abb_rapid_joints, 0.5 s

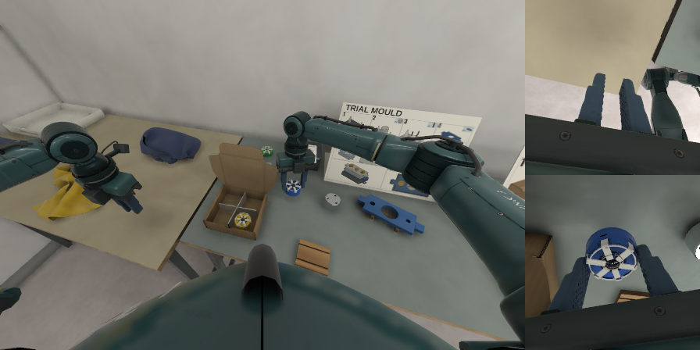R joints 77 21 -86 72 86 -94 43, 499 -105 86, -20 -4 -98, 15 -99 1, 54. L joints 58 76 -61 119 83 -91 26, 373 345 142, 0 -1 -100, -24 -97 1, 18. Torso joints 408. Base. Head 0 46. Camera 110 0 537, 70 0 -72, 0 -100 0
T_ROB_R: MoveAbsJ [76.9,20.6,-86.2,72.3,86.0,-94.4,43.4], vmax, fine, tool0;
T_ROB_R: g_MoveTo 54.0;
T_ROB_L: MoveAbsJ [58.1,76.4,-60.8,118.9,83.0,-91.3,26.5], vmax, fine, tool0;
T_ROB_L: g_MoveTo 18.2;
Set_torso [407.6];
Set_base [0.0,0.0,0.0];
Set_head [-0.1,45.9];

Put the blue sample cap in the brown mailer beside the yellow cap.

T_ROB_R: MoveAbsJ [75.8,30.0,-84.3,92.8,89.1,-92.8,75.6], vmax, fine, tool0;
T_ROB_R: g_MoveTo 50.1;
T_ROB_L: MoveAbsJ [58.2,76.4,-60.8,119.0,83.0,-91.6,26.7], vmax, fine, tool0;
Set_torso [406.5];
